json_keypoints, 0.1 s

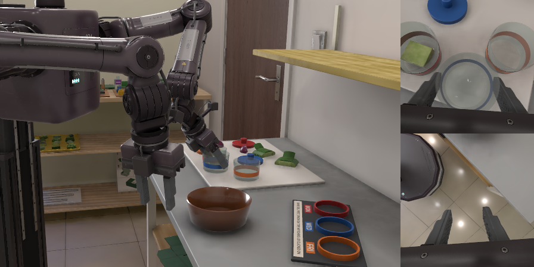R 439 -273 134, 3 19 -98, 99 -17 -1, 46. L 435 248 56, 40 41 -82, 71 -70 -1, 78. Base. Camera 732 -1066 490, -25 94 -25, 96 26 2
{"right": {"points": [435.8, -295.2, 252.2, 406.3, -267.4, 134.5, 471.5, -278.6, 134.1]}, "left": {"points": [387.1, 199.2, 154.7, 469.7, 213.8, 56.0, 400.2, 282.8, 56.5]}, "base": [0.0, 0.0, 0.000]}

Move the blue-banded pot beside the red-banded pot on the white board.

{"right": {"points": [436.2, -295.6, 251.8, 406.7, -267.8, 134.1, 471.8, -279.0, 133.8]}, "left": {"points": [387.1, 198.8, 149.8, 469.2, 214.0, 51.1, 400.8, 281.6, 51.5]}, "base": [0.0, 0.1, 0.000]}
